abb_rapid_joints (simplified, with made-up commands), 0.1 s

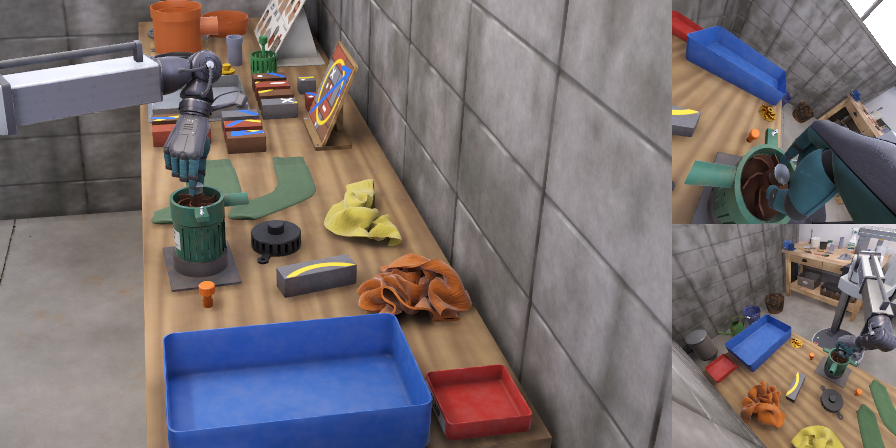R joints -35 89 264 -28 -114 128, 657 312 188, -1 0 -100, -16 -99 1, 15, tips 15 24 122, 15 71 123, 6 36 87, -9 32 78, -19 32 70. Torso joints 699. Base. Camera 981 -1387 990, -2 89 -46, 100 3 1
MoveAbsJ [-34.7,89.1,263.5,-28.4,-114.2,127.6], v10, fine, tool0;
g_MoveTo 14.9;
Set_thumb [14.6,23.8,122.2];
Set_index [15.1,71.1,122.8];
Set_middle [6.2,36.1,86.8];
Set_ring [-9.0,31.5,78.0];
Set_little [-18.5,32.3,70.0];
Set_torso [699.5];
Set_base [0.0,0.0,0.0];

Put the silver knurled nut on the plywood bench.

MoveAbsJ [-34.7,89.1,263.9,-28.4,-114.2,127.5], v20, fine, tool0;
g_MoveTo 11.3;
Set_thumb [14.6,28.3,122.2];
Set_index [15.0,69.7,122.8];
Set_middle [6.1,36.4,86.4];
Set_ring [-9.1,31.2,76.7];
Set_little [-18.1,32.6,70.7];
Set_base [0.0,-0.1,0.0];
